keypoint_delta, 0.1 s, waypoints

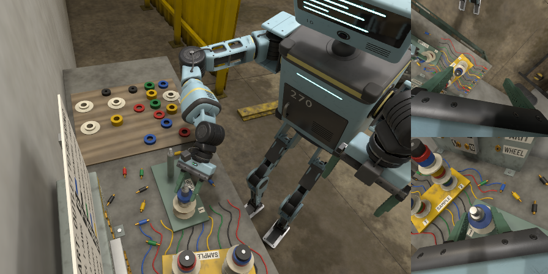R 7 817 494, -31 76 -57, -87 1 49, 48. L 351 496 325, 0 100 0, 69 0 -72, 110. Base. Camera 1755, 6 74 67, 100 -9 0

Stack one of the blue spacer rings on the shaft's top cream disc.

R500528499491502507508501498 L500500500500501501500501500 B500500500
